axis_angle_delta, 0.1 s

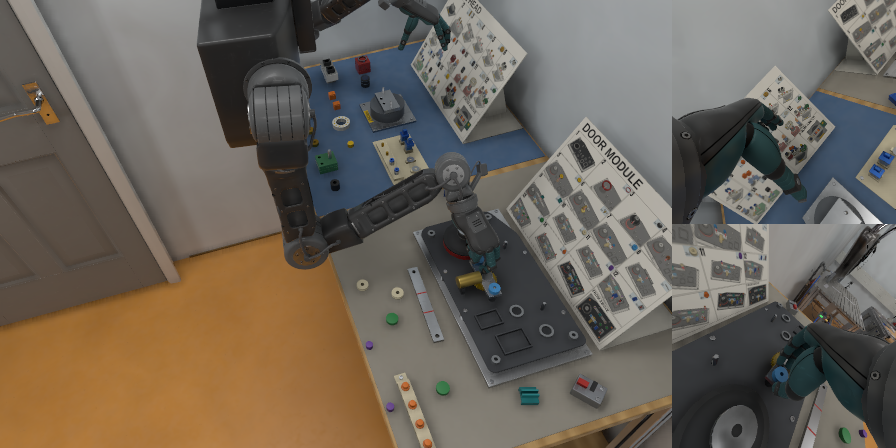R 427 -348 87, 1 -1 -100, 38 -92 1, 29, tips 14 25 124, 24 68 125, 6 70 125, -10 44 56. L 417 252 254, 0 -1 -100, -98 20 0, 96, tips 15 12 123, 21 -106 124, 4 -106 125, -13 -107 122. Base. Camera 110 -1035 1097, 1 64 -77, 99 -10 -8

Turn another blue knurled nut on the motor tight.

right position: -0.1 0.0 0.2; rotation: 0.00 0.00 1.00 29.5; gripper: 2.9; thumb: 0.0 0.0 0.0; index: 0.0 0.0 0.0; middle: 0.0 -0.1 0.1; ring: 0.0 -0.1 0.5
left position: 0.0 0.0 0.0; rotation: 0.85 -0.47 0.26 0.1
base: 0.0 0.0 0.0
